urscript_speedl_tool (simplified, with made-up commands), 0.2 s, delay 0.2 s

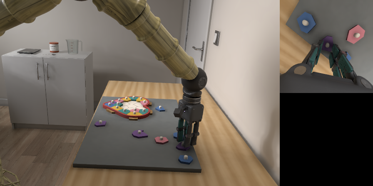R 194 460 820, 0 100 0, -45 0 89, 30. Base. Camera 1310, 1 33 94, 100 -4 0

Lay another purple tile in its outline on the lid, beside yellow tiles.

speedl(in_tool([0.004, 0.000, 0.003, 0.00, 0.00, 0.00]), a=5)
rq_move(205)
set_base([0.000, 0.000, 0.00])
